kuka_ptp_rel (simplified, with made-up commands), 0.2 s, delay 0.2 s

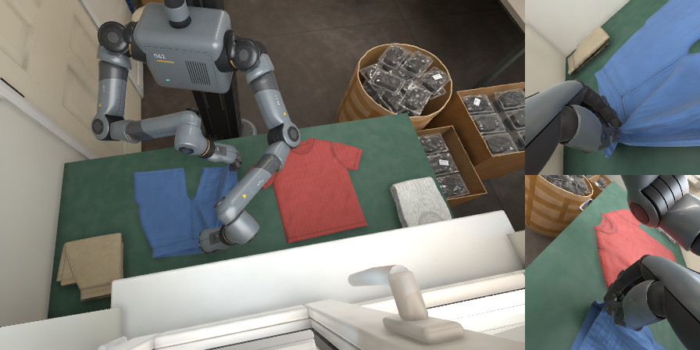R joints 55 18 -58 115 66 -77 -6, 367 178 71, 0 -2 -100, -17 99 -2, 0, tips 17 52 119, 25 62 123, 6 60 123, -14 59 121. L joints 45 40 -24 82 78 -81 -41, 651 184 47, 0 1 -100, -33 94 1, 0, tips 15 -49 122, 25 -62 124, 6 -63 124, -14 -59 121. Torso joints 537. Base. Camera 768 350 974, -37 -4 -93, -13 99 1

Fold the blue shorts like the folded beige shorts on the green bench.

R: PTP_REL {A1 0.06, A2 2.20, A3 2.72, A4 2.01, A5 2.65, A6 -1.81, A7 -0.61}
L: PTP_REL {A1 1.34, A2 -0.68, A3 -0.32, A4 -0.28, A5 -0.25, A6 -0.39, A7 1.09}
